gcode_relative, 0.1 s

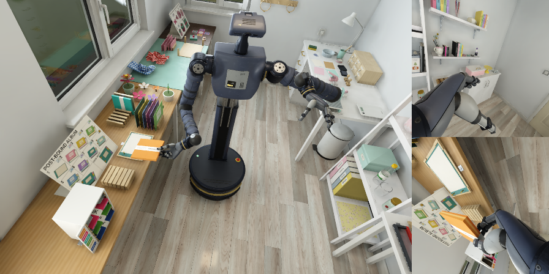R 440 -406 209, 34 -92 18, 2 -18 -98, 10, tips 15 34 125, 23 60 125, 6 58 125, -10 43 56, -22 42 51. L 493 330 596, 78 -23 -58, -41 -89 -20, 96, tips 15 12 123, 21 -106 124, 4 -106 125, -13 -107 122, -28 -104 102. Base. Camera 1269 -158 1263, -68 1 -74, -7 99 8

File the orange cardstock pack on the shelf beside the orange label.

T1 G91 G1 X13.8 Y14.5 Z-0.3 A-1.5 B0.5 C0.5 S0.0
